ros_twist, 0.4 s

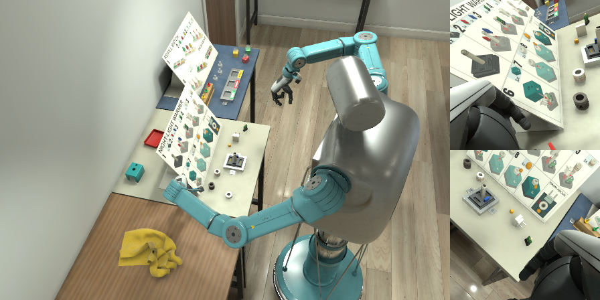R 390 -305 215, -36 -2 -93, 88 32 -35, 17, tips 15 24 124, 15 69 126, 6 44 74. L 563 237 97, -14 -15 -98, -74 67 0, 19, tips 15 -23 124, 16 -70 125, 7 -44 74. Base. Camera -59 880 1419, 35 -53 -77, -87 -50 -6

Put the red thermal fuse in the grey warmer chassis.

right_twist: {linear: {x: -0.042, y: -0.126, z: -0.029}, angular: {x: -0.16, y: -0.09, z: 0.04}}
right_gripper: {position: 0.017}
right_thumb: {thumb_x: 0.000, thumb_y: 0.000, thumb_z: 0.000}
right_index: {index_x: 0.000, index_y: 0.000, index_z: 0.000}
right_middle: {middle_x: 0.000, middle_y: 0.000, middle_z: 0.000}
left_twist: {linear: {x: 0.016, y: -0.021, z: -0.071}, angular: {x: -0.01, y: 0.02, z: -0.02}}
left_gripper: {position: 0.020}
left_thumb: {thumb_x: 0.000, thumb_y: 0.000, thumb_z: 0.000}
left_index: {index_x: 0.000, index_y: 0.000, index_z: 0.000}
left_middle: {middle_x: 0.000, middle_y: 0.000, middle_z: 0.000}
cmd_vel: {linear: {x: 0.000, y: 0.000}, angular: {z: 0.000}}
